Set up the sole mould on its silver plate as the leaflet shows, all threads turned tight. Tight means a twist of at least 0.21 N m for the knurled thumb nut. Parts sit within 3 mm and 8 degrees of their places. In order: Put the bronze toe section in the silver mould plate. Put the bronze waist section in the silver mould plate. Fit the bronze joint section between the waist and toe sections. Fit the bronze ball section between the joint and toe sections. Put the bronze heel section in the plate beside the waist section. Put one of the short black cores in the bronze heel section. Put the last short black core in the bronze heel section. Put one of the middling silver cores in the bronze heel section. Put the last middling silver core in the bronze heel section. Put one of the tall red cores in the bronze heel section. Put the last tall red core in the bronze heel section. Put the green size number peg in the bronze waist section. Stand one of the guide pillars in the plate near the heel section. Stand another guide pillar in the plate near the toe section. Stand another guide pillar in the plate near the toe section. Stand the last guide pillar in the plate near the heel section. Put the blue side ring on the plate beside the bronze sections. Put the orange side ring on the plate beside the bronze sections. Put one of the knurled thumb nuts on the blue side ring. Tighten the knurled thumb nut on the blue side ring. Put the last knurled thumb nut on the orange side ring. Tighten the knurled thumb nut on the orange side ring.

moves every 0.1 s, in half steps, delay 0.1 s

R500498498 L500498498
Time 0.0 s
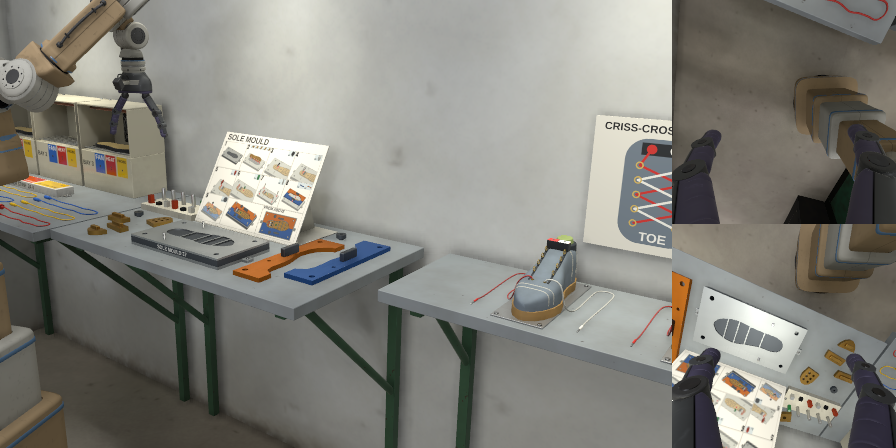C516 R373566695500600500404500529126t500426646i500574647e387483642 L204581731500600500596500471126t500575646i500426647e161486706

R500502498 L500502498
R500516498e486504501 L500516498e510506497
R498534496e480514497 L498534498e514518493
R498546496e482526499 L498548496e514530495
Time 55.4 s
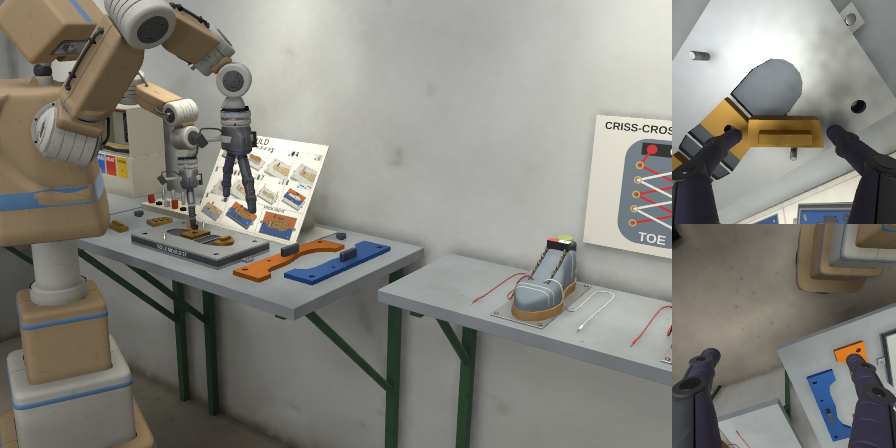C516 R451585591500600500453500588126t500426646i500574647e419496547 L398636725505599487478514597088t500553646i500448647e350543754

hold
L498498498500500498500
hold
hold
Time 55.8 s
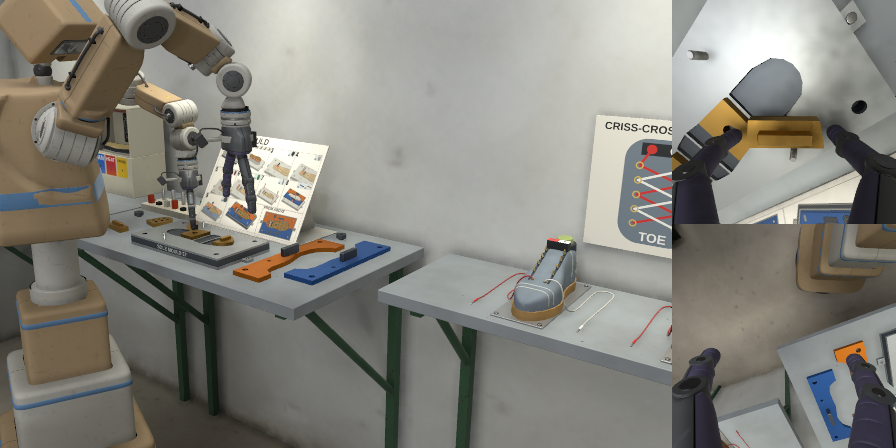C516 R451585591500600500453500588126t500426646i500574647e419496547 L398636725506599487478514597088t500553646i500448647e349543754

Lt500494500i500504500
hold
Li500504500
Li500504500
Li500504500
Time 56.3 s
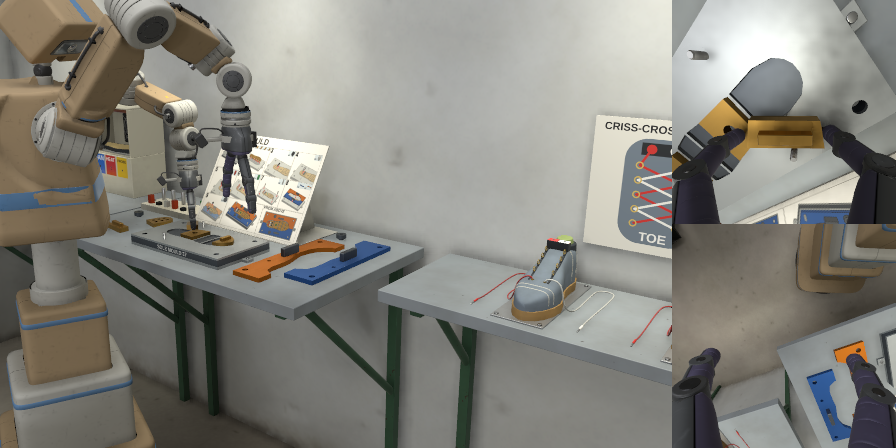C516 R451585591500600500453500588126t500426646i500574647e419496547 L398636725506599487478514597078t500547646i500453647e349543754

Lt500499500i500504500
Lt500498500i500505500
Lt500497500i500505500
Lt500501500i500501500
Lt500492500i500513499
Lt500483498i500526496
Lt500476496i500535492
L498494500
L498480500t500475496i500536491
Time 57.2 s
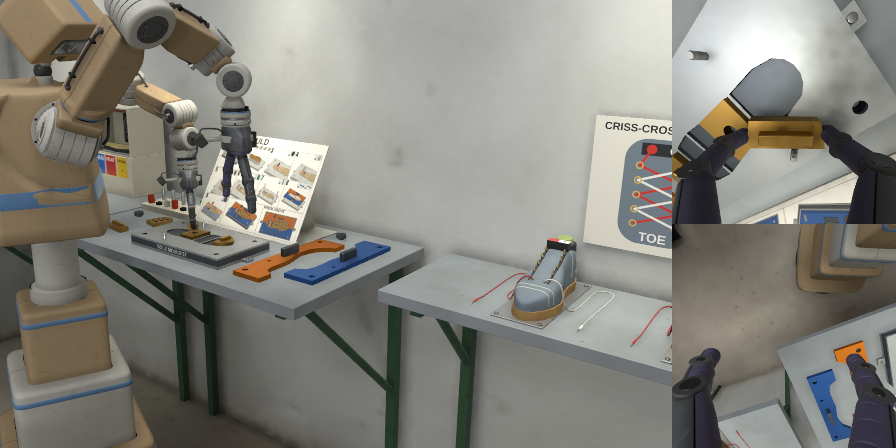C516 R451585591500600500453500588126t500426646i500574647e419496547 L398636725506599487478514597070t500545646i500458647e349543754

L500464496502504500500
L507454484504516500500
L514452473504526502500
L518464467506532504500
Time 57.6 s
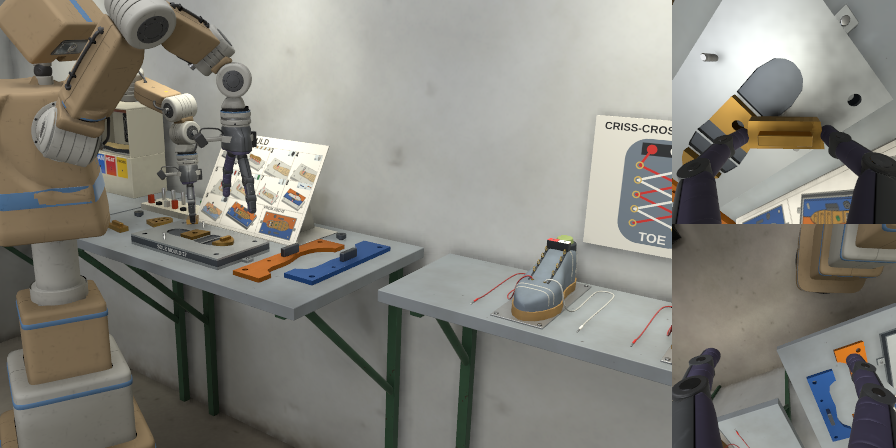C516 R451585591500600500453500588126t500426646i500574647e419496547 L399631724506599488483513598070t500544646i500458647e350540754

L518478467506534502500
L518488465506536502500
L518492467506536502500
L518498467506536500500
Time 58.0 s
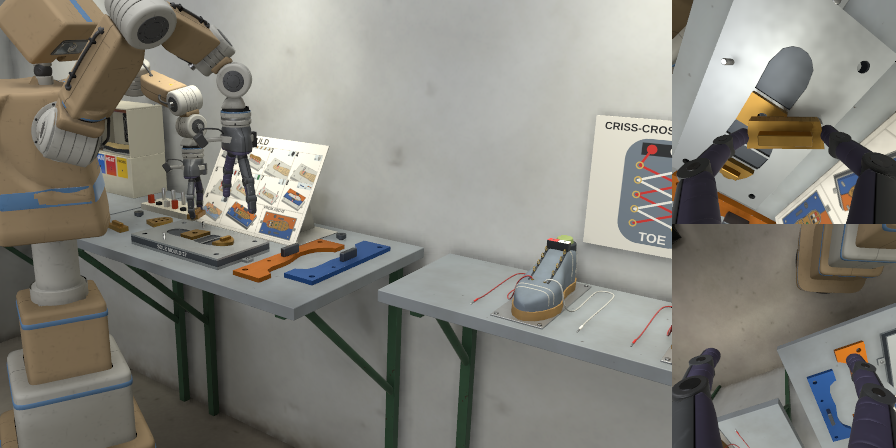C516 R451585591500600500453500588126t500426646i500574647e419496547 L404626716501600492510508599070t500544646i500458647e360535745

L518502467506536498500
L516506467506534498500
L518508467506534500500
L518512467506536500500
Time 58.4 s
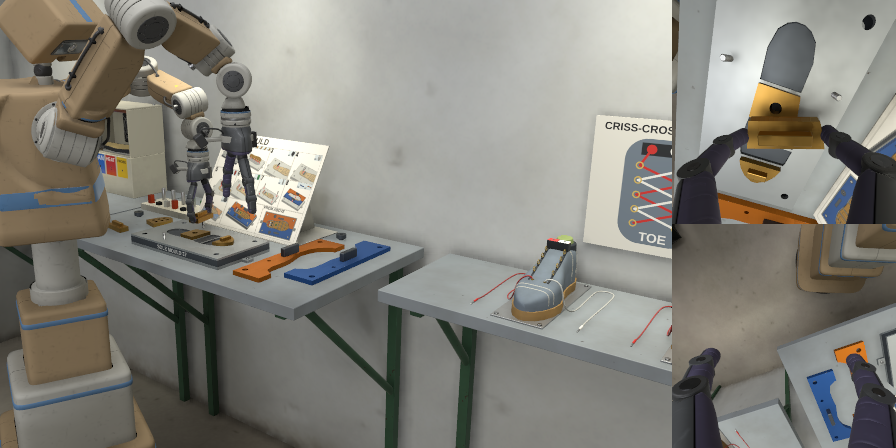C516 R451585591500600500453500588126t500426646i500574647e419496547 L407627710500600495532505595070t500544646i500458647e365535739

L516514467506534498500e531504456
L512520475506526498500e524508466
L507522484504518498500e518512475
L501514492502510498500e509510487
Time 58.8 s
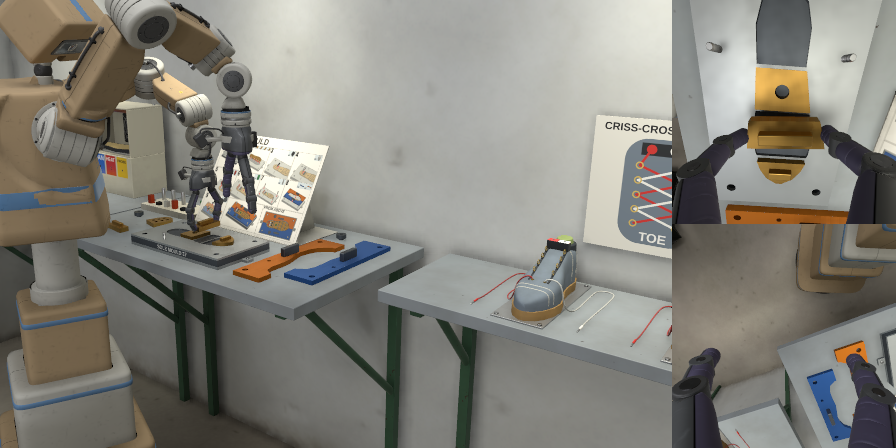C516 R451585591500600500453500588126t500426646i500574647e419495547 L412632703499600500555500584070t500544646i500458647e372537730

L498504498e504506496
Le502498496
hold
hold
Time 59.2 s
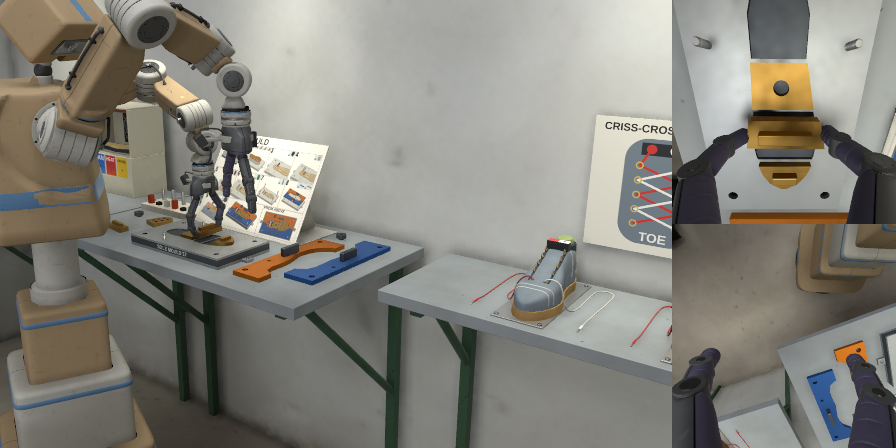C516 R451585591500600500453500588126t500426646i500574647e419495547 L412634702500600500557500582070t500544646i500458647e373537729

hold
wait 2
L496496502
hold
hold
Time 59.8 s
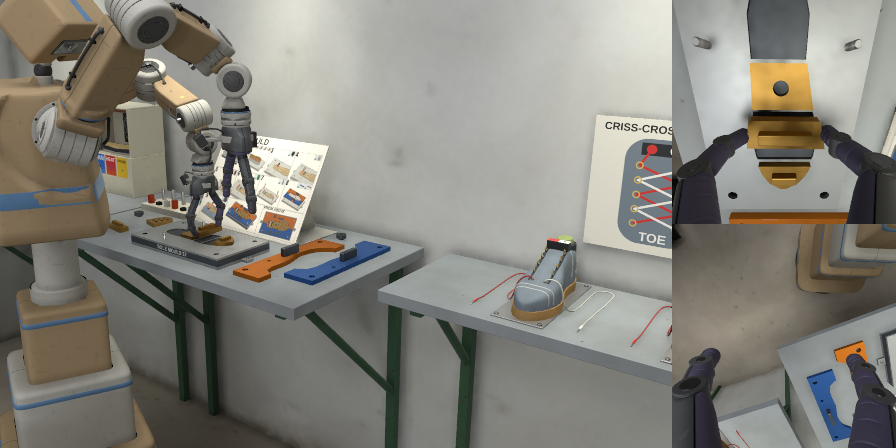C516 R451585591500600500453500588126t500426646i500574647e419495547 L412634703500600500557500582070t500544646i500458647e373537729

hold
L496502500500500504500
L496508498501500508500
L498510498503500508500
L498508500504500506500
